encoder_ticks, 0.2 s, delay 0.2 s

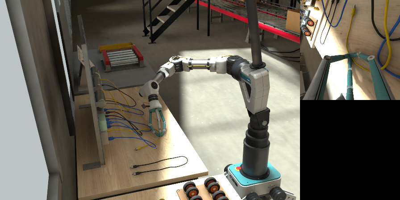R joints 98 41 -99 84 -54 52 -60, 643 22 14, 3 68 -73, -4 -73 -68, 0, tips 0 -3 200, 6 2 201, -6 3 201. Torso joints 211. Base. Camera 1005 1561 986, -18 -88 -43, -97 23 -7
3162,2515,919,3002,1438,2638,1360,0,0,-3,200,6,2,201,-6,3,201,211,0,0,2048

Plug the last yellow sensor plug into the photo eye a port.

3146,2484,937,2946,1466,2707,1263,12,0,10,195,-12,-7,193,11,-7,194,211,0,0,2048
